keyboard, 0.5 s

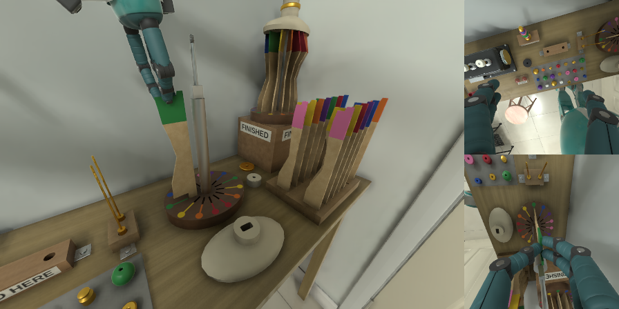R -115 26 283, 6 98 18, -60 -11 80, 0, tips 0 -8 145, 12 7 146, -12 7 146. L -380 -72 24, 0 100 1, 95 0 33, 126, tips 0 75 145, 12 -74 147, -12 -74 147. Base. Head -19 27. Camera 1054, 0 45 89, 100 0 0

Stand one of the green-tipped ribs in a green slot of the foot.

R> d1 f11 s3 i1
